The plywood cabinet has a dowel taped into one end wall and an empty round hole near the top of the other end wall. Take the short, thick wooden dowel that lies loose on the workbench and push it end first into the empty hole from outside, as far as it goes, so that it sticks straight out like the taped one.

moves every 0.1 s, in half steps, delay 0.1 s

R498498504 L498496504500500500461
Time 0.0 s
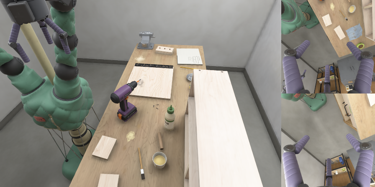C543 R342581329500600500598500479102e305540406 L435550351500600500598500479102e424532426

L505504509
L515516514
L535538526
L554560538
L571576549
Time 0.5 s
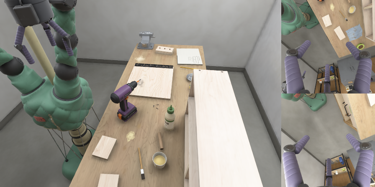C543 R342581329500600500598500479102e305540406 L439554352500600500598500479085e424532431

L582586555
L586592559
L586594559
L587596561
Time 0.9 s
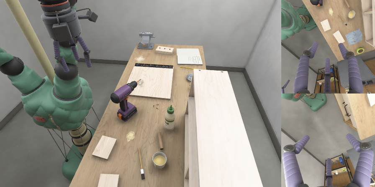C543 R342581329500600500598500479102e305540406 L452568360499600500598501479063e421531440

L586596559
L589596560
L589596560
L589596560
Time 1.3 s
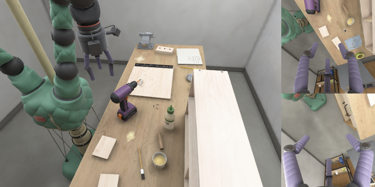C543 R342581329500600500598500479102e305540406 L465584369499600500598501479063e416530441

L589596560
L589596560
L591596559
L591596559
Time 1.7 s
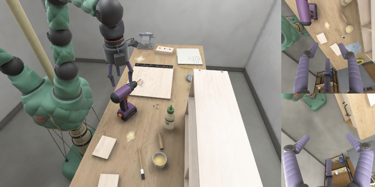C543 R342581329500600500598500479102e305540406 L480599378499600500598501479063e416530436

L591596559
L589598560
L588596558
R498496504 L583590554
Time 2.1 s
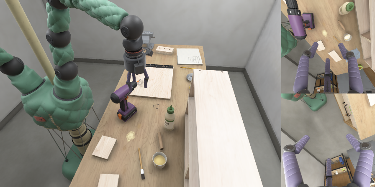C543 R342581329500600500598500479102e305540406 L495617388499600500598501479063e423533430

L576580549
L562566541
L546550532
L528530521
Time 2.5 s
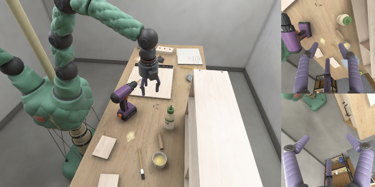C543 R342581329500600500598500479102e305540406 L506628394499600500598501479063e431537426

hold
L504504507
hold
L499498503
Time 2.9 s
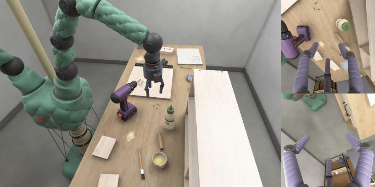C543 R342581329500600500598500479102e305540406 L508631395500600500598500479063e432538426

hold
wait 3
L496492505
hold
hold
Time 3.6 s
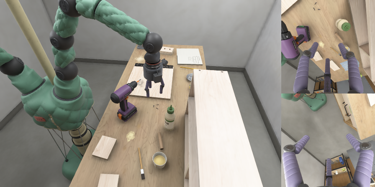C543 R342581329500600500598500479102e305540406 L508631395500600500598500479063e432537426

hold
hold
L500504500500494500500
L502512495500486500500
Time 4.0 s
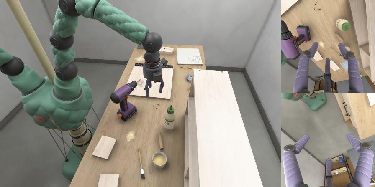C543 R342581329500600500598500479102e305540406 L508630395500600500598500480063e432537426

L505526488500474500500
L508536482500464500500
L510544476499456498500
L510548473499452498500
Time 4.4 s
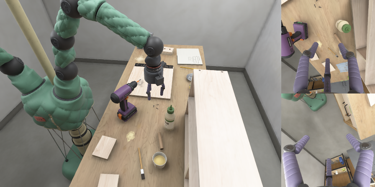C543 R342581329500600500598500479102e305540406 L509636393500600500600500496063e435539424

L510550473499452498500
L510552473500450500500
L510552473500450500500
L510552473498450501500
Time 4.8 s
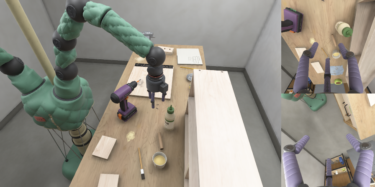C543 R342581329500600500598500479102e305540406 L511644388500600501597500523063e441543421

L512552473497450499500
L512552473499450498500
L510552473500450500500
L510552473500450500500
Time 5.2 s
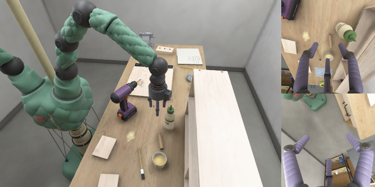C543 R342581329500600500598500479102e305540406 L513653383500600500588500548063e446548418

L510550473500450500500
L510552473499450498500
L512550473499450498500
L510552473499450498500
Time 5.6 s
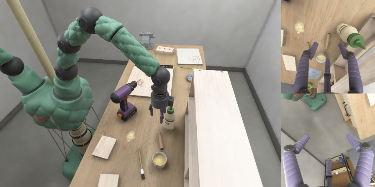C543 R342581329500600500598500479102e305540406 L515661379500600500571500570063e451553415

L510556473500450500500
L510566473500452500500
L509590479500462500500
L506614485499474498500
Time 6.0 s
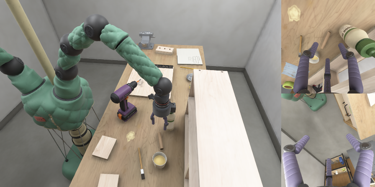C543 R342581329500600500598500479102e305540406 L517672374500600500551500586063e456559410

L501624493499484498500
L499618498
L498598501
L498574504
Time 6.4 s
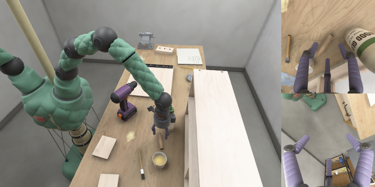C543 R342581329500600500598500479102e305540406 L518691373500600500545500589063e462570406

L498552504
L498536504
L499520503
L499510503
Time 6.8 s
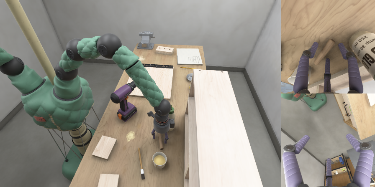C543 R342581329500600500598500479102e305540406 L518699373500600500545500589063e465575405

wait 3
L498496501500500500460
L498498501500500500460
L498498501500500500460
hold
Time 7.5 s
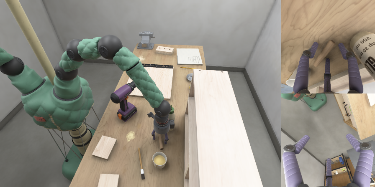C543 R342581329500600500598500479102e305540406 L518699373500600500545500589063e465575405

hold
L499496503500500500460
L499498503500500500460
L499498503500500500471
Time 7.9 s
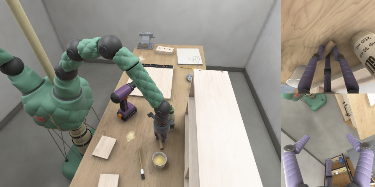C543 R342581329500600500598500479102e305540406 L518699373500600500545500589028e465575405

hold
hold
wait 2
L498480504
L498460504
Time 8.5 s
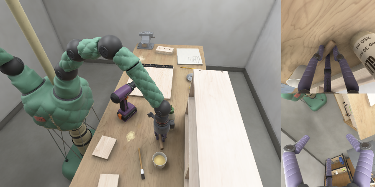C543 R342581329500600500598500479102e305540406 L518699373500600500545500589028e465575405

L499424503
L499394503
L499370503
L499358503
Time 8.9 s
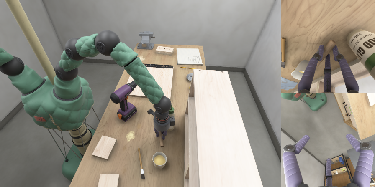C543 R342581329500600500598500479102e305540406 L518688373500600500545500589028e460567408

L497354502
L499352503
L498354505
L502354512499500498500
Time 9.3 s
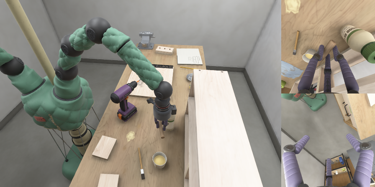C543 R342581329500600500598500479102e305540406 L518666373500600500545500589028e453556412

L510358526498500497500
L518364545498502492500
L529378568499502489500
L539396588497502486500
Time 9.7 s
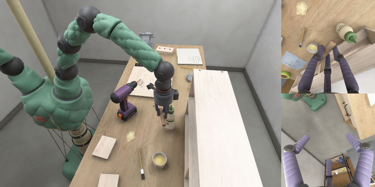C543 R342581329500600500598500479102e305540406 L520645377503600499545500589028e446548417

L548420606496500481500
L555440618497500479500
L558460626496500477500
L560472629495500475500
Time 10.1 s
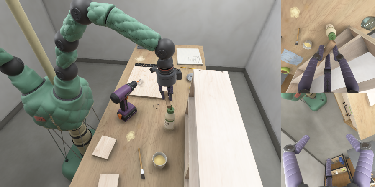C543 R342581329500600500598500479102e305540406 L527633393512599497546497589028e441543423

L560480631495500475500
L561482633497500474500
L560484634497500474500
L561484633497500474500
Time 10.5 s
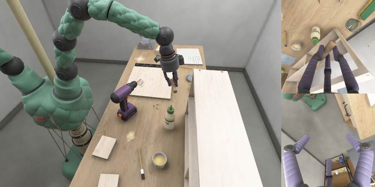C543 R342581329500600500598500479102e305540406 L538630415527596494545493589028e440542428

L562484635497500474500
L565484631497500474500
L578486617496500477500
L592486597497500479500
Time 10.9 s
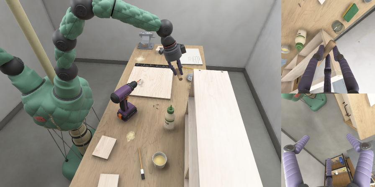C543 R342581329500600500598500479102e305540406 L547628433537592492544490589028e443543432

L601488560497500483500
L598492527
L579494501
L558494493500500496500
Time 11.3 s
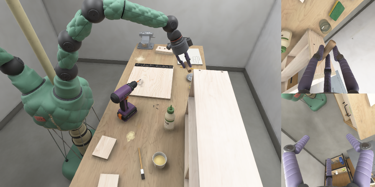C543 R342581329500600500598500479102e305540406 L563627442544589490544488589028e453550435

L532494491
hold
L504496500
hold
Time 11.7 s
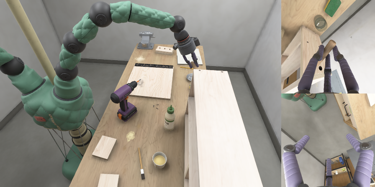C543 R342581329500600500598500479102e305540406 L568626441546588490544487589028e456553435

hold
hold
L510496497
L522496490
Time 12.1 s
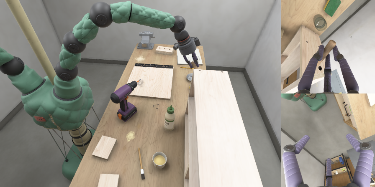C543 R342581329500600500598500479102e305540406 L569627441546588490544487589028e456553435

L539496480
L551496473
L554496465
L550494458
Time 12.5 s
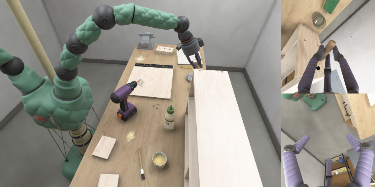C543 R342581329500600500598500479102e305540406 L575627437545589491544487589028e462558435

L534494458
L519492460
L505494468
L499496473
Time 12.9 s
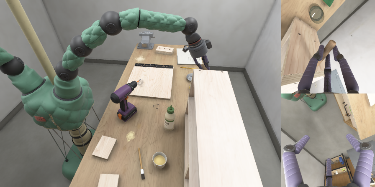C543 R342581329500600500598500479102e305540406 L580626431546588491544487589028e465562433

L495496482502504499500
L494498490503508498500
L493498492503512498500
L493498492504514500500
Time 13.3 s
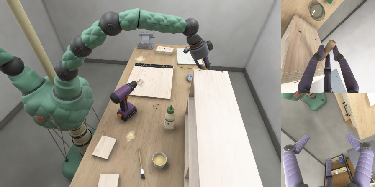C543 R342581329500600500598500479102e305540406 L580626428546588491545485588028e465561432

L494496494506514499500
L496496498506516499500
L499496498508518498500
L502494495509520500500
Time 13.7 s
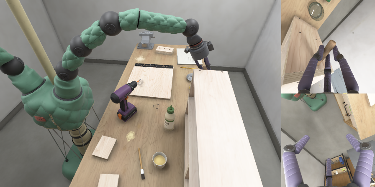C543 R342581329500600500598500479102e305540406 L581626427547588491550482585028e465561432

L503492489511522499500
L504492482509522500500
L503492480507518501500
L499494482
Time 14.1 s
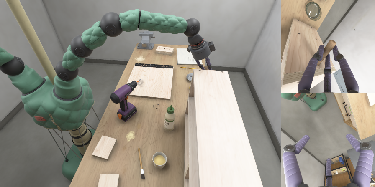C543 R342581329500600500598500479102e305540406 L582625425547588490558478578028e466563431

hold
L497496495
L496496498
hold
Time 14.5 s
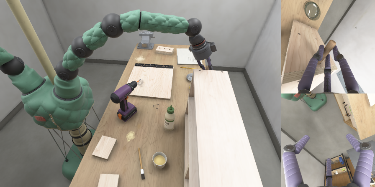C543 R342581329500600500598500479102e305540406 L582625424546588491561476576028e467564431

hold
hold
L497496502500500500500
hold
hold
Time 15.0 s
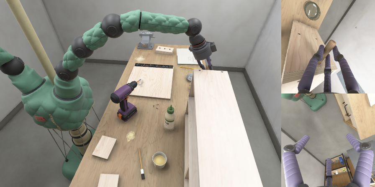C543 R342581329500600500598500479102e305540406 L582625424546588491561476575028e467564431

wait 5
L498496504500500500523
hold
hold
hold
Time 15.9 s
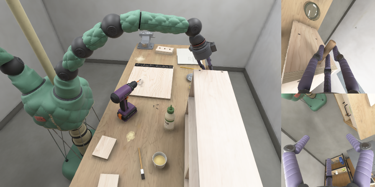C543 R342581329500600500598500479102e305540406 L582625424546588491561476575034e467564431

hold
L498498504
hold
L494490501
L488476502497500499500
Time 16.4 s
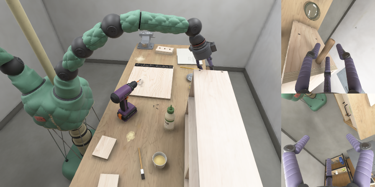C543 R342581329500600500598500479102e305540406 L582625424546588491561476575051e467564431

L476456511
L465434524
L459418542
L456414557
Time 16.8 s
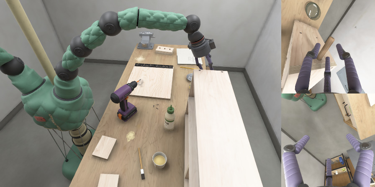C543 R342581329500600500598500479102e305540406 L579618426546588490561476576051e462558432

L459420565
L463432565
L470446556
L476460543
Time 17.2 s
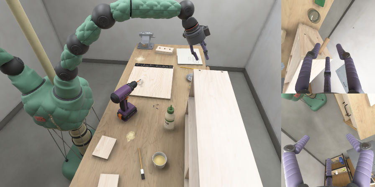C543 R342581329500600500598500479102e305540406 L573607435546588490561476576051e457553434

L485474529
hold
L494492510
hold
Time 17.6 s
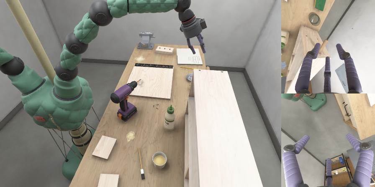C543 R342581329500600500598500479102e305540406 L571603439546588490561476576051e456551435

hold
hold
hold
hold
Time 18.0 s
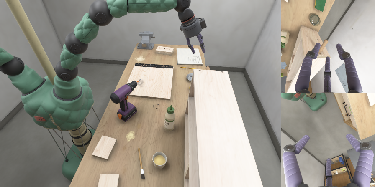C543 R342581329500600500598500479102e305540406 L571603439546588490561476576051e456551435

hold
hold
hold
hold
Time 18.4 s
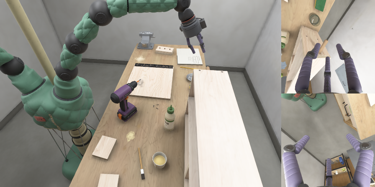C543 R342581329500600500598500479102e305540406 L571603439546588490561476576051e456551435

done
